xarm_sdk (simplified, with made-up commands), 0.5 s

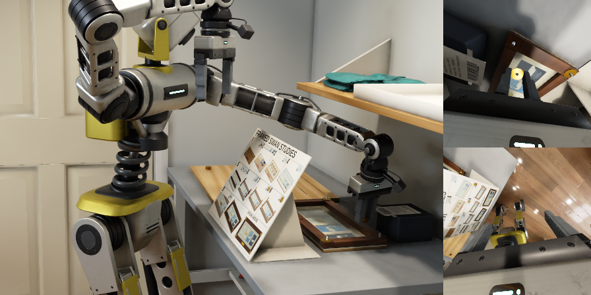R 303 -158 434, 0 0 -100, 0 -100 0, 110. L 557 247 77, -16 19 -97, -58 -81 -6, 24. Base. Camera 960 -1430 600, -44 88 -20, 89 45 3
right.set_servo_cartesian([302.8, -158.0, 434.5, -179.9, 0.0, 0.0])
right.set_gripper_position(850)
left.set_servo_cartesian([556.6, 247.1, 76.8, -176.3, 13.6, -35.0])
left.set_gripper_position(189)
base.move(0.0, 0.0, 0.0)

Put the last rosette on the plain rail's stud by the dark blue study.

right.set_servo_cartesian([303.3, -157.3, 434.5, -180.0, 0.0, 0.0])
left.set_servo_cartesian([555.5, 249.4, 77.1, -176.3, 13.1, -35.0])
left.set_gripper_position(151)
base.move(0.0, 0.0, -3.2)
